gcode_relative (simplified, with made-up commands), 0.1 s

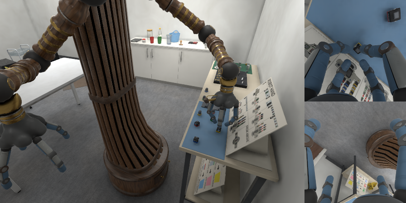R 50 -640 980, 0 0 -100, 0 100 0, 195, tips 0 -110 179, 109 0 179, 0 109 179, -109 0 179. L 622 -39 854, 7 -17 -98, -99 7 -9, 38, tips 0 29 179, 29 0 179, 0 -29 179, -29 0 179. Base. Camera 581 -784 1448, -37 74 -56, 90 43 -3

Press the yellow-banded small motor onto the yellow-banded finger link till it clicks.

T2 G91 G1 X-0.5 Y0.6 Z-7.5 A-0.2 B0.1 C-0.3 S31.1
T2 M100 (thumb) 0.0 -2.7 -0.1
T2 M100 (index) -2.7 0.0 -0.1
T2 M100 (middle) 0.0 2.7 0.0
T2 M100 (ring) 2.7 0.0 -0.1
